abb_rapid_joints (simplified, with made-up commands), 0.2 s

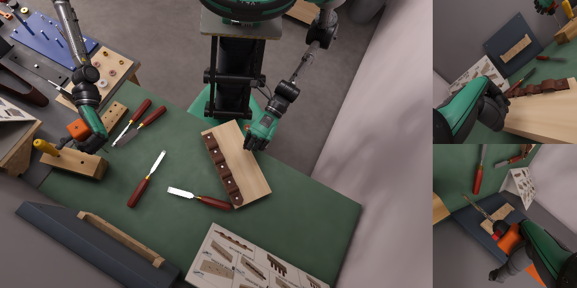R joints 38 91 -61 110 -53 -15 43, 543 -434 1053, 88 -45 -13, 42 88 -22, 23, tips 17 -10 122, 14 29 90, 5 26 82, -8 24 80, -18 28 83. L joints -9 19 -22 122 16 -37 -3, 434 41 918, 43 -26 -87, -74 45 -50, 0, tips 21 -44 81, 18 -48 124, 6 -44 74, -10 -40 66, -22 -39 60. Torso joints 341. Base. Camera 718 -75 1732, -33 2 -94, -6 100 4
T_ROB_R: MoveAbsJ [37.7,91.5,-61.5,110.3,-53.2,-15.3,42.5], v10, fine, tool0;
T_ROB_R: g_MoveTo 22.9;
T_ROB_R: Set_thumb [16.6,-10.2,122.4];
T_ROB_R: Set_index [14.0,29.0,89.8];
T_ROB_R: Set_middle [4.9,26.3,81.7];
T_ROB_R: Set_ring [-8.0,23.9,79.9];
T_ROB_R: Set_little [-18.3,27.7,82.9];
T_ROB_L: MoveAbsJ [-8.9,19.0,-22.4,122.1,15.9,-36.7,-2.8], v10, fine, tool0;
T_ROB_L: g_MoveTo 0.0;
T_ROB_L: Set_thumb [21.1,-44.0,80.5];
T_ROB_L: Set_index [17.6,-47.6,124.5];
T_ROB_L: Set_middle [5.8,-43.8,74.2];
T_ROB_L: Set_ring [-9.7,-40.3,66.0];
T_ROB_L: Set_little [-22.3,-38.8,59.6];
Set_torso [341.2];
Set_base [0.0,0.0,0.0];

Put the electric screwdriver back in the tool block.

T_ROB_R: MoveAbsJ [38.4,90.2,-60.5,102.3,-57.8,-12.5,49.5], v300, fine, tool0;
T_ROB_R: g_MoveTo 6.8;
T_ROB_R: Set_thumb [14.7,0.3,125.0];
T_ROB_R: Set_index [9.2,22.5,76.4];
T_ROB_R: Set_middle [5.5,25.2,74.2];
T_ROB_R: Set_ring [-8.2,23.1,69.4];
T_ROB_R: Set_little [-13.9,24.8,77.0];
T_ROB_L: Set_thumb [21.1,-44.1,80.6];
T_ROB_L: Set_index [16.8,-47.9,124.3];
T_ROB_L: Set_ring [-9.5,-40.0,66.3];
T_ROB_L: Set_little [-22.2,-39.0,60.0];
Set_base [0.1,0.0,0.0];
